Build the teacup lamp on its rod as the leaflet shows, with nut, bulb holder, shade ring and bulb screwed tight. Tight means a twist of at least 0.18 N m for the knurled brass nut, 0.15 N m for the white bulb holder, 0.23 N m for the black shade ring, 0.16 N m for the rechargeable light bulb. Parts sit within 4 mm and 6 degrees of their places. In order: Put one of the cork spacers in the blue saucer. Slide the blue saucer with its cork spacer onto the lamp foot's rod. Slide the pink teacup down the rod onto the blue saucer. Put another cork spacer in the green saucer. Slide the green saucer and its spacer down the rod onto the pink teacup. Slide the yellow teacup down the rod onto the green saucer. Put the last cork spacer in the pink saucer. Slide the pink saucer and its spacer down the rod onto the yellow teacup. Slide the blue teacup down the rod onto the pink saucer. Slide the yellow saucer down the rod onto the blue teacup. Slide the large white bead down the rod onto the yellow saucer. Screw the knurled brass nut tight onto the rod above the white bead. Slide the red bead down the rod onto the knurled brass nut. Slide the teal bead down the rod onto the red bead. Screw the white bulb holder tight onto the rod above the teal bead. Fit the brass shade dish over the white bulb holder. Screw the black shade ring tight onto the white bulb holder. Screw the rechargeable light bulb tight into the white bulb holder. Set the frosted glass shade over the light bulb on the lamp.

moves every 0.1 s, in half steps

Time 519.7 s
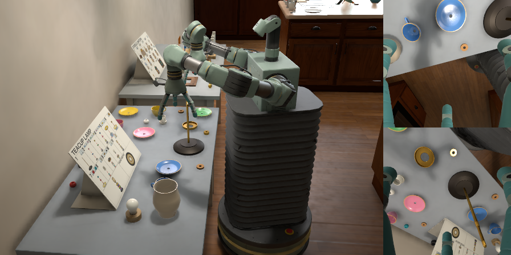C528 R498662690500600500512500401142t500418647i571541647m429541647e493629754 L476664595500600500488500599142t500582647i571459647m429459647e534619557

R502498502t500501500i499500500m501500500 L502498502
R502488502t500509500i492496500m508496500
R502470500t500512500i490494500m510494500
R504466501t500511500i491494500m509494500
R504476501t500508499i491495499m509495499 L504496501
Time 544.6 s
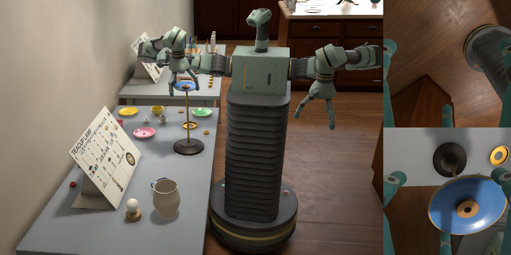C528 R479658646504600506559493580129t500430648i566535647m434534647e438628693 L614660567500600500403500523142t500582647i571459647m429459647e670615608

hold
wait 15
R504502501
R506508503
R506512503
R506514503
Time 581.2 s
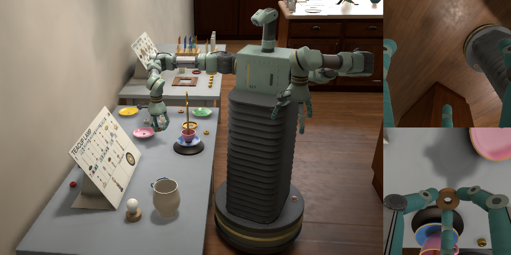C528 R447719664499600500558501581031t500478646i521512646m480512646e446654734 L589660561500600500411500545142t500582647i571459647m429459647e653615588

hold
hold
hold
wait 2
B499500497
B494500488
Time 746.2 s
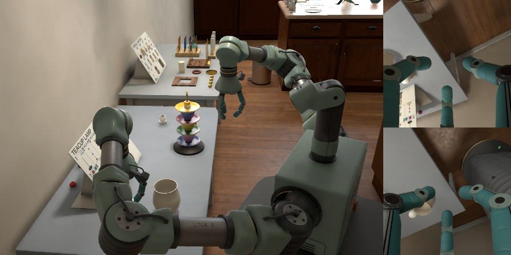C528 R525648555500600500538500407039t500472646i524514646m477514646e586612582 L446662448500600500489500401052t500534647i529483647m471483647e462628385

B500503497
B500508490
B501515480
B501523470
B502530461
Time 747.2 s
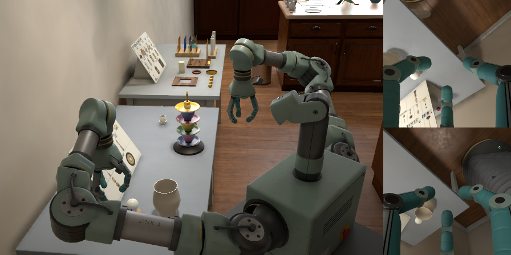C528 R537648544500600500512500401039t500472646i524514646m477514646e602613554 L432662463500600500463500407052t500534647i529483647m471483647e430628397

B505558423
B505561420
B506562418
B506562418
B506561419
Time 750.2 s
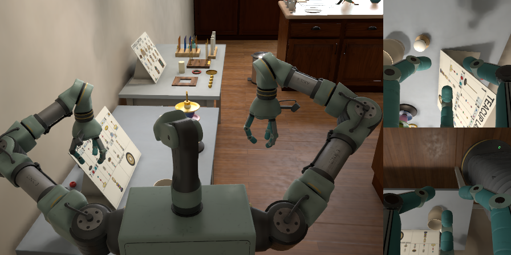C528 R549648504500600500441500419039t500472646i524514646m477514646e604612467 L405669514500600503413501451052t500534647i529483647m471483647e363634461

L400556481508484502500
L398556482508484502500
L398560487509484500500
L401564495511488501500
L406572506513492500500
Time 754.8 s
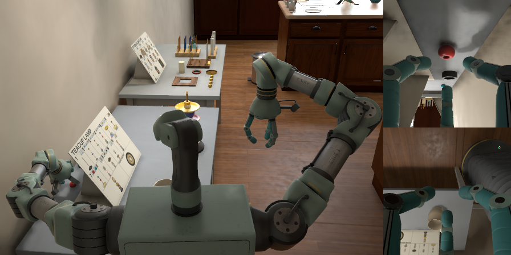C528 R549648504500600500441500419039t500472646i524514646m477514646e604612467 L358729572505578563411532468052t500534647i529483647m471483647e368673466

L505514513
L507522519
L507526519
L505524513
L505520509
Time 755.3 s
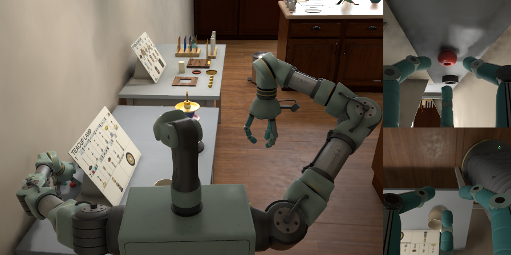C528 R549648504500600500441500419039t500472646i524514646m477514646e604612467 L359734576505578563411532468052t500534647i529483647m471483647e374676471

L503512504
L502508501t500495500i496502500m504502500
L503504499t500487500i489506500m511506500
L504502497i489506500m511506500
Lt500497499i496502499m504502499
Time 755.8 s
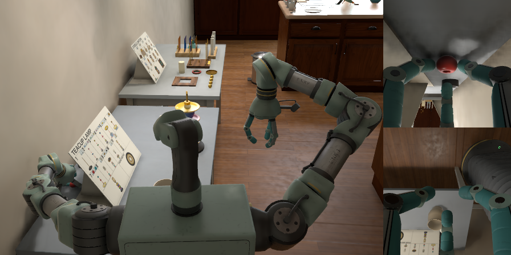C528 R549648504500600500441500419039t500472646i524514646m477514646e604612467 L359737577505578563411532468034t500524647i522487647m478487647e377677474

Lt500495498i493505497m507504497
Lt500494497i492506496m507504496
Lt500493498i493506497
Lt500493497i494507497
Lt500493498
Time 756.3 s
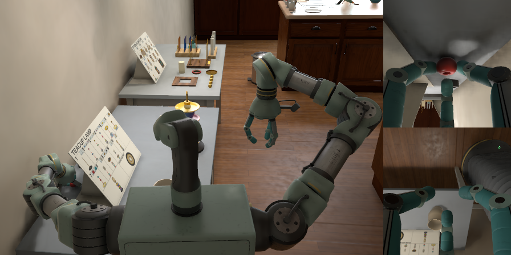C528 R549648504500600500441500419039t500472646i524514646m477514646e604612467 L359737577505578563411532468025t500523646i519486646m486492643e377677473

Li495508497m501501500
Lt500494498
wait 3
Li496509497
L503496495
hold
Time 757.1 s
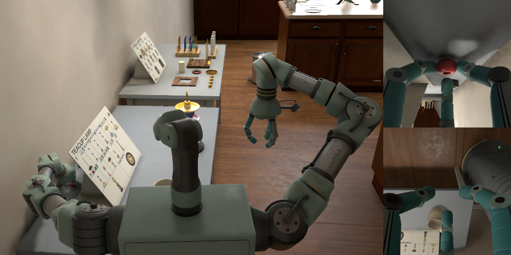C528 R549648504500600500441500419039t500472646i524514646m477514646e604612467 L359737577505578563411532468024t500523646i519487646m487493643e377677473

L503496495
hold
hold
L503488495
L501480489
L498470481
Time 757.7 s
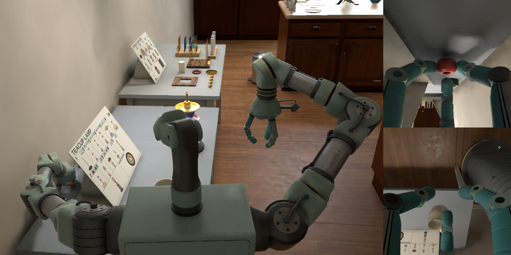C528 R549648504500600500441500419039t500472646i524514646m477514646e604612467 L359736576505578563411532468025t500523646i520487646m487493643e375677472

L497466470
L493470450
L491480429500502500500
L489488415
L488492408500500500500
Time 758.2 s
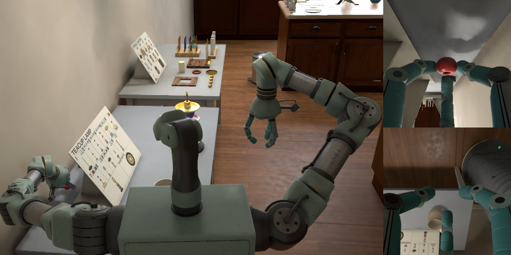C528 R549648504500600500441500419039t500472646i524514646m477514646e604612467 L357732564505578563411531468025t500523646i520487646m487493643e363674459

L491494407500498500500i496509497
L494496406500496500500
L500498407500492500500
L502498408500490500500
L508500409500488500500
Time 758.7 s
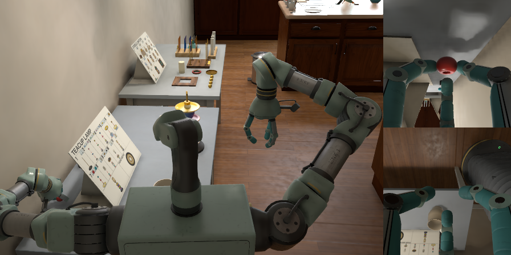C528 R549648504500600500441500419039t500472646i524514646m477514646e604612467 L356732545501578563412531463025t500523646i521488646m487493643e352670440

L514502409500488500500
L525502410499488497500
L532502413499488497500
L535502421500488500500
L535504430500488500500
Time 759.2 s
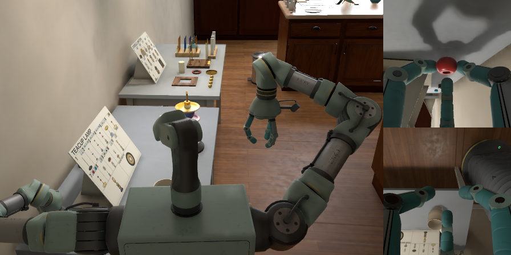C528 R549648504500600500441500419039t500472646i524514646m477514646e604612467 L361733526495578563416531455025t500523646i521488646m487493643e347664426

L529504448500490500500
L523506462
L513510477500496500500
L507512486
L503508493
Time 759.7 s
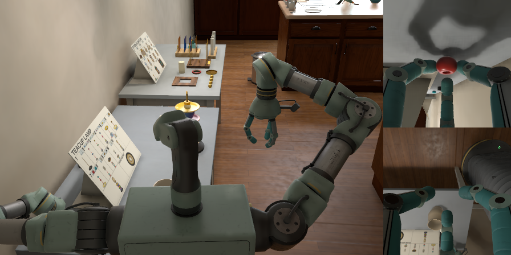C528 R549648504500600500441500419039t500472646i524514646m477514646e604612467 L364735520493578563418531452025t500523646i521488646m487493643e346662422

hold
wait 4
L500496500
L499498502
hold
hold
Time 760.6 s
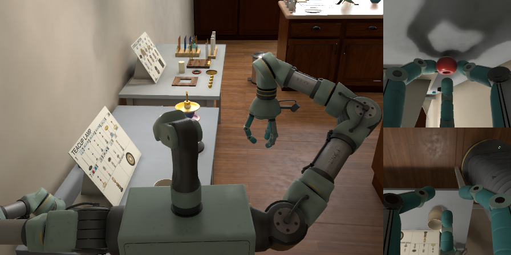C528 R549648504500600500441500419039t500472646i524514646m477514646e604612467 L364736520493578563418531452025t500523646i521488646m487493643e346663422

hold
L504500497
L504502497
L504504497
L501502498
L501500498
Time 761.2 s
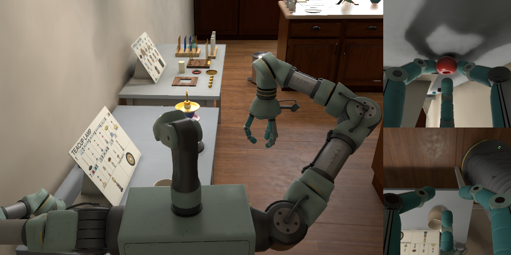C528 R549648504500600500441500419039t500472646i524514646m477514646e604612467 L364737520493578563418531452025t500523646i521488646m487493643e347663422

Lt500495498i496506498
Lt500498499i499502499
L503498499t500501500i501500500m499500500
Lt500502500i502499500m498499500
Lt500503500i502499500m497498500
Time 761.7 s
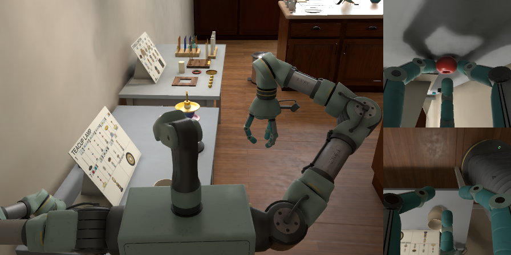C528 R549648504500600500441500419039t500472646i524514646m477514646e604612467 L364737520493578563418531452028t500524647i522487647m487493643e347664422

Lt500504500i503498500m496497501
Lt500506500i505497500m490494502
Li504498500m490494503
Lm491495502
Lt500503500
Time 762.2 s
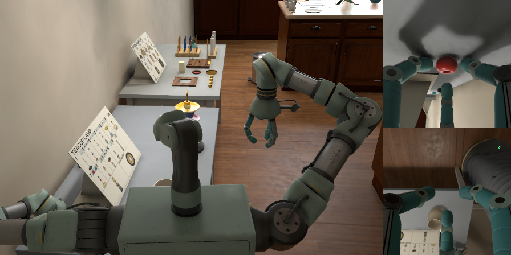C528 R549648504500600500441500419039t500472646i524514646m477514646e604612467 L364737520493578563418531452043t500530646i527484647m476486646e347664422

Lm497498501
Lt500503501
L501496498
hold
L501494498498500499500
L499488497494500499500
L499478497487502498500
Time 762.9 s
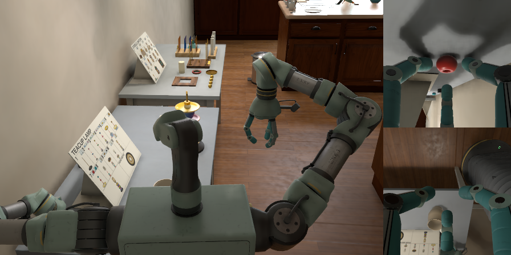C528 R549648504500600500441500419039t500472646i524514646m477514646e604613467 L364737520493578562418531451047t500532647i527484647m473484647e347663422

L500472500478506500500t500500499
L502472501470508499500t500499500
L504476500462508500500t500499500
L503480499459510498500t500499500e512504554
L503484499456510499500
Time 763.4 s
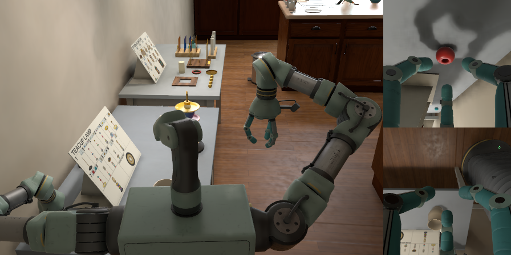C528 R549648504500600500441500419039t500472646i524514646m477514646e604613467 L364733520496590543416520450047t500532647i527484647m473484647e348664428

L503484499456510499500
L504486500456510499500
L504488500456510499500
L503490499457510497500
L503492499461508499500
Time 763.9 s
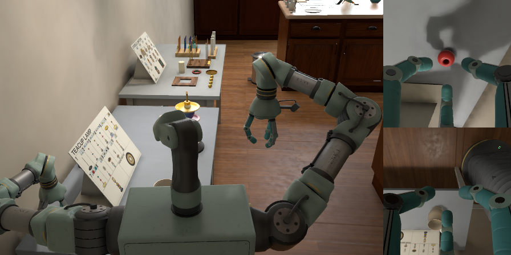C528 R549648504500600500441500419039t500472646i524514646m477514646e604613467 L364731519499599512412505452047t500532647i527484647m473484647e352664443

L503492499471506500500
hold
hold
hold
hold
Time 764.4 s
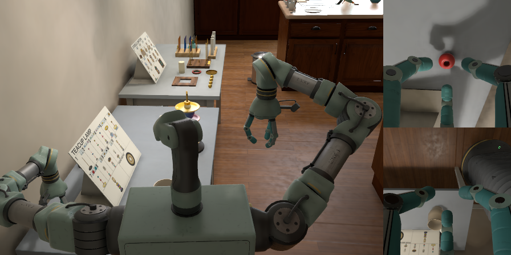C528 R549648504500600500441500419039t500472646i524514646m477514646e604613467 L364730519500600500411500454047t500532647i527484647m473484647e355664449

hold
L504516497
L504532495
L503540495
L502534496
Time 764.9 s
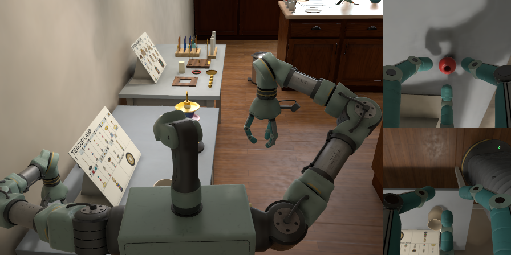C528 R549648504500600500441500419039t500472646i524514646m477514646e604613467 L365735519500600500411500454047t500532647i527484647m473484647e355666449

L502526496
L502518496t500496500i497502500m503502500
L501510498t500488500i490506500m510506500
L501504498t500488500i490506500m510506500
Lt500489500i489506500m510506500
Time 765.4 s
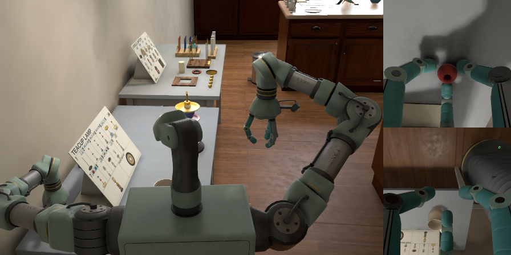C528 R549648504500600500441500419039t500472646i524514646m477514646e604613467 L365739519500600500411500454030t500522647i521488647m480488647e356668450

Lt500497499i496503498m504503498
Lt500495497i492504496m508504496
Lt500492496i489506494m511506494
hold
hold
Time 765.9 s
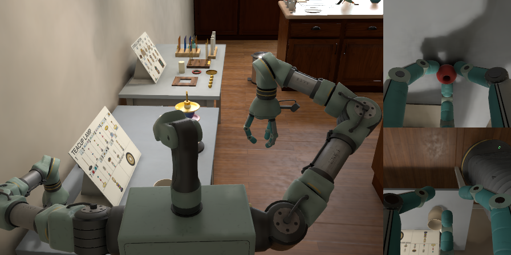C528 R549648504500600500441500419039t500472646i524514646m477514646e604613467 L365739519500600500411500454025t500520646i518489646m482490646e356668449

L503484499
L503472499i490506495
L504456497
L507444494
L517430488500506500500
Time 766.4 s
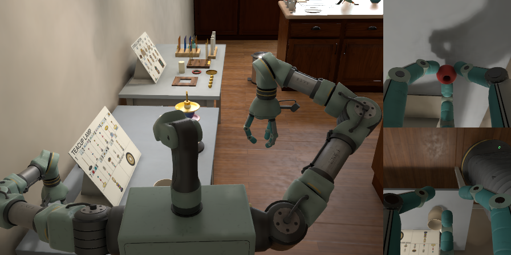C528 R549648504500600500441500419039t500472646i524514646m477514646e604613467 L365732518500600500411500454025t500520646i518490646m482490646e355665449

L532414480500510500500
L550402470500516500500
L563394461500520500500
L573392459500522500500
L574392460498524499500
